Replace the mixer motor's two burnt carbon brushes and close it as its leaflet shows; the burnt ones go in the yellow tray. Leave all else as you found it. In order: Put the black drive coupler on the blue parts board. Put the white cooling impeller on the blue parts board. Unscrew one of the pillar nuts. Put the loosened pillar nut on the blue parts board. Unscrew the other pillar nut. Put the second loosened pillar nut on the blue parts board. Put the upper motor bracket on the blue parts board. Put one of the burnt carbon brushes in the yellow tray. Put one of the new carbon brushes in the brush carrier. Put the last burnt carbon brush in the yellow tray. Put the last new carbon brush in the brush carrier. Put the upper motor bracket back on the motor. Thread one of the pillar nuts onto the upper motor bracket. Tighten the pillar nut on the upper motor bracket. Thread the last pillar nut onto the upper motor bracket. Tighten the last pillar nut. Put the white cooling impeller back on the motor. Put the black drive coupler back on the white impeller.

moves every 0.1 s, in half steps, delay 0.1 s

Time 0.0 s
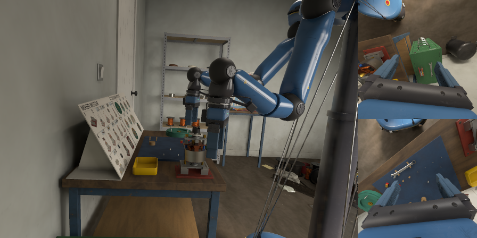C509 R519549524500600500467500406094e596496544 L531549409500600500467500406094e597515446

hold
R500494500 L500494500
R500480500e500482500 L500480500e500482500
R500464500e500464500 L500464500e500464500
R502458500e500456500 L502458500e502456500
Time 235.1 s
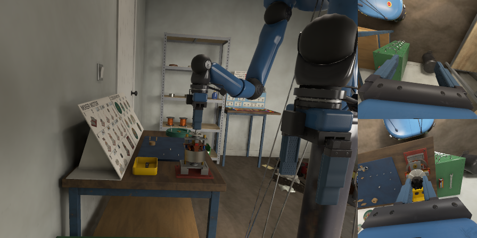C509 R520541460500600500505500400029e583502506 L556539339500600500508500400094e603505399

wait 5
R500502502
R500504502
R500506500
R500510500
R500512500
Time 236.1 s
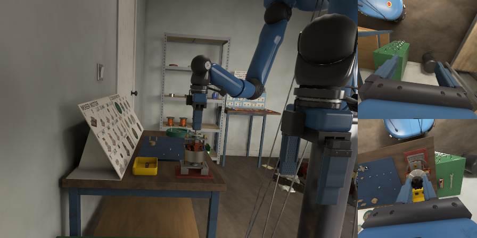C509 R520542460500600500505500400029e583502506 L556539339500600500508500400094e603505399

R500514500
R502514500
R502516502
R502522502
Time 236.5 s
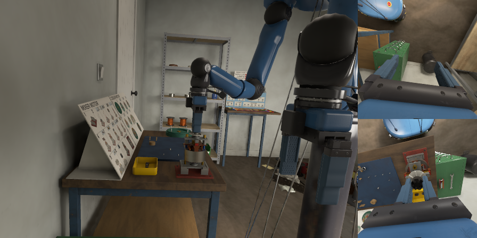C509 R520544460500600500505500400029e583502506 L556539339500600500508500400094e603505399

R502524502
R500526502
hold
hold
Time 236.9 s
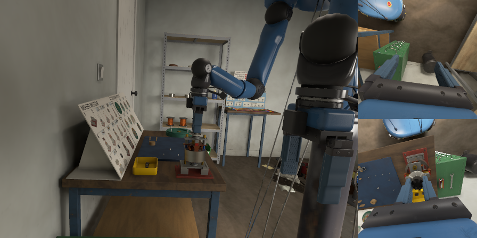C509 R520544460499600500505500400029e583502506 L557539339500600500508500400094e603505399

R502518502
R502510502
R502500502
R502494502
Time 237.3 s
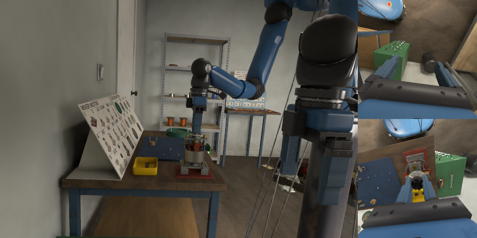C509 R520544460499600500505500400029e583502506 L557539339500600500508500400094e603505399

R502492502
hold
hold
hold
